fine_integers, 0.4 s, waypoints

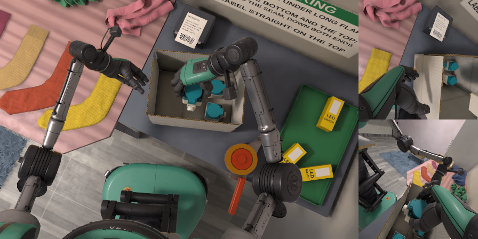R 451 -148 290, -31 -2 -95, 3 100 -4, 51, tips 15 13 124, 21 79 125, 4 80 125, -12 79 122, -28 90 109. L 492 12 175, -57 -73 -38, -53 -3 85, 80, tips 15 1 125, 21 -94 125, 4 -94 125, -13 -95 122, -27 -96 107. Base. Camera 269 -131 1199, 12 2 -99, 8 -100 -1
45080,-14775,28966,-470,-28227,436,5117,1542,1334,12445,2094,7950,12544,379,7953,12539,-1225,7867,12172,-2761,9026,10887,49223,1176,17456,16856,-10048,-1706,7977,1504,59,12455,2114,-9415,12517,391,-9423,12529,-1280,-9459,12189,-2737,-9561,10675,0,0,0

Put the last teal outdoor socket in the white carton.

43477,-14749,13214,-121,-28238,617,3637,1542,2643,12237,2082,7218,12513,387,7667,12462,-1212,7644,12151,-2753,9039,10895,49189,1127,17444,16856,-10048,-1705,8010,1495,106,12443,2109,-9420,12514,393,-9483,12558,-1276,-9478,12187,-2738,-9585,10688,7,4,1
